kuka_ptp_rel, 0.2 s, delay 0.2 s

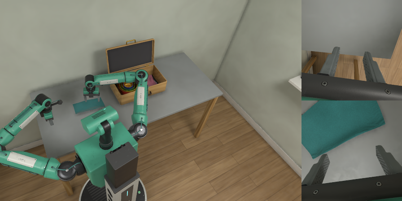R joints 119 37 -107 105 -68 85 -86, 549 -154 921, 0 0 -100, -51 -86 0, 87. L joints 112 46 -85 115 112 -101 -31, 477 186 982, 0 -1 -100, -98 21 0, 44. Torso joints 440. Base. Camera -577 311 2293, 48 -46 -75, -60 -79 11

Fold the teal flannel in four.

R: PTP_REL {A1 -0.65, A2 -1.01, A3 1.13, A4 -1.07, A5 -0.22, A6 0.61, A7 -5.53}
R: GRIP(86.6)
